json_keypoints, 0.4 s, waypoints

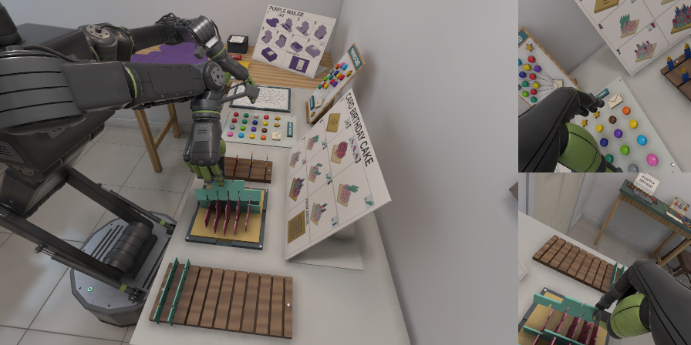R 511 -69 170, 19 -5 -98, 7 -100 6, 0, tips 15 37 124, 17 50 125, 7 44 66, -10 42 59, -21 41 54. L 431 327 160, -1 -1 -100, -99 -12 1, 96, tips 15 12 123, 21 -106 124, 4 -106 125, -13 -107 122, -28 -104 102. Base. Camera 667 -439 591, -13 70 -70, 97 22 5
{"right": {"points": [487.9, -62.7, 287.3, 510.3, -58.7, 169.0, 511.8, -78.6, 170.3], "thumb": [15.2, 37.1, 124.4], "index": [16.9, 49.8, 125.0], "middle": [6.7, 44.5, 66.2], "ring": [-10.1, 41.6, 59.1], "little": [-21.4, 40.7, 53.6]}, "left": {"points": [431.8, 328.3, 280.4, 373.6, 319.3, 160.8, 488.7, 333.7, 160.0], "thumb": [15.0, 12.0, 123.1], "index": [21.1, -105.7, 124.2], "middle": [4.0, -106.2, 125.3], "ring": [-12.6, -106.9, 121.5], "little": [-28.2, -104.4, 102.2]}, "base": [0.0, 0.0, 0.000]}

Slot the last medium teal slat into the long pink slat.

{"right": {"points": [486.6, -53.9, 275.7, 508.6, -50.5, 157.4, 508.9, -70.5, 158.6], "thumb": [16.9, 44.2, 122.4], "index": [16.9, 47.8, 124.1], "middle": [6.7, 44.5, 66.1], "ring": [-10.4, 41.2, 58.9], "little": [-21.3, 40.1, 54.3]}, "left": {"points": [431.8, 328.2, 280.4, 373.6, 319.1, 160.8, 488.7, 333.6, 160.0]}, "base": [-0.2, 0.2, 0.000]}
